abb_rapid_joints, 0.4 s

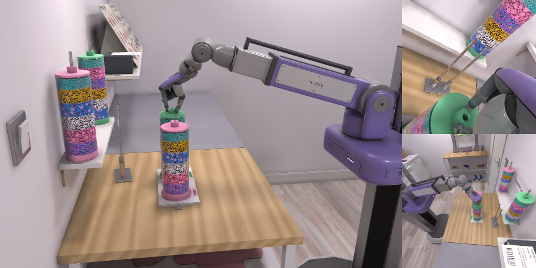R joints 8 106 95 -13 -71 17, 702 -115 264, -3 -3 -100, 90 -43 -1, 3, tips 17 29 121, 16 61 122, 7 32 70, -8 29 64, -17 31 56. Torso joints 593. Base. Camera 778 1098 611, -14 -93 -34, -99 15 0
MoveAbsJ [7.9,105.5,95.3,-12.6,-71.4,17.3], vmax, fine, tool0;
g_MoveTo 3.1;
Set_thumb [17.4,28.6,121.2];
Set_index [15.8,61.3,122.1];
Set_middle [6.8,32.2,69.7];
Set_ring [-8.0,29.0,63.9];
Set_little [-17.1,31.3,56.1];
Set_torso [592.9];
Set_base [0.0,0.0,0.0];

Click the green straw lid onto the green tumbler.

MoveAbsJ [7.8,105.6,95.5,-12.6,-71.4,17.3], vmax, fine, tool0;
g_MoveTo 5.9;
Set_thumb [17.3,25.8,121.4];
Set_index [15.9,62.4,122.1];
Set_middle [6.8,32.2,69.6];
Set_ring [-7.8,28.9,63.6];
Set_little [-16.7,31.2,56.0];
Set_base [0.0,-0.2,0.0];
